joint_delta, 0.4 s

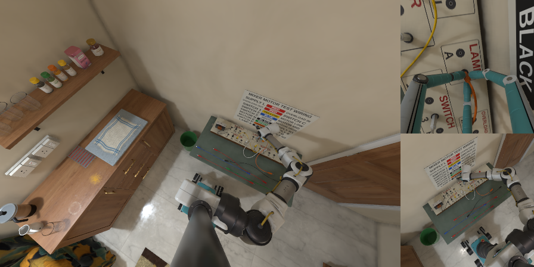R joints 76 31 -108 69 76 -53 86, 721 -238 835, 21 0 -98, 75 -64 16, 9, tips 0 -10 200, 9 5 200, -10 6 200. Torso joints 488. Base. Camera 32 20 1991, 37 20 -91, 46 -89 0

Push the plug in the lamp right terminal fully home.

R493495500491498503498497t500517494i479488490m523487491 B500500500
